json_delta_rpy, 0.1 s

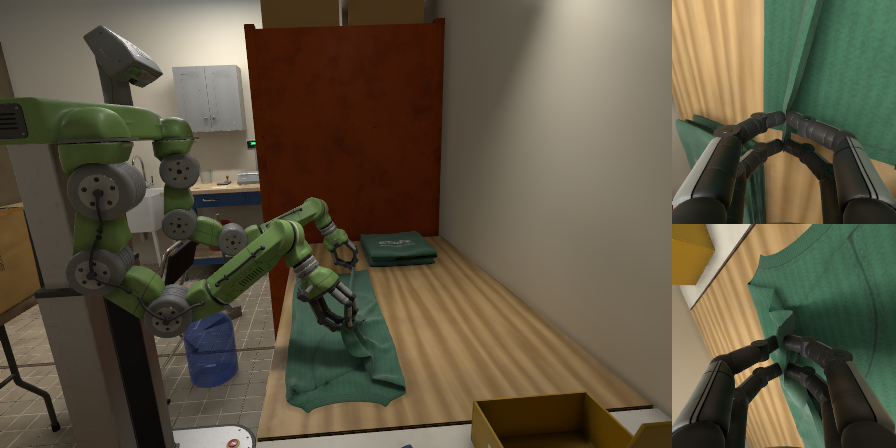R 556 -186 96, 54 -21 -82, -76 30 -57, 0, tips 17 -10 145, 18 6 144, -18 8 144, -18 -9 144. L 620 307 55, 50 -1 -87, -87 0 -50, 0, tips 18 9 144, 18 -6 143, -18 -7 143, -18 7 143. Base. Camera 505 -934 533, 5 97 -25, 100 -6 -5

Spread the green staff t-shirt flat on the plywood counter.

{"right": {"position": {"x": -4.3, "y": 0.2, "z": -6.7}, "rotation": {"roll": 0.1, "pitch": -0.1, "yaw": -1.0}}, "left": {"position": {"x": -1.5, "y": -0.1, "z": -2.7}, "rotation": {"roll": 0.1, "pitch": -0.4, "yaw": 0.0}}}
